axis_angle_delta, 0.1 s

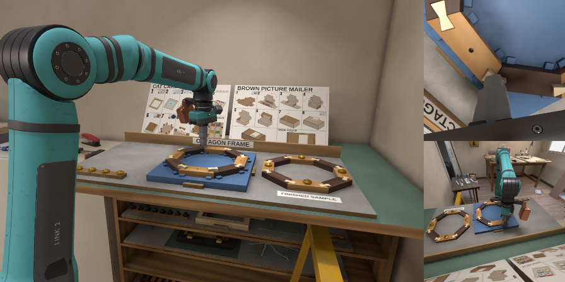R 712 -11 73, 0 0 -100, -98 20 0, 0. Base. Camera -138 -461 338, 87 42 -26, 44 -90 1

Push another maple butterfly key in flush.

position: 0.0 0.0 -1.1; rotation: 0.96 -0.29 -0.01 0.1
base: 0.0 0.0 0.0
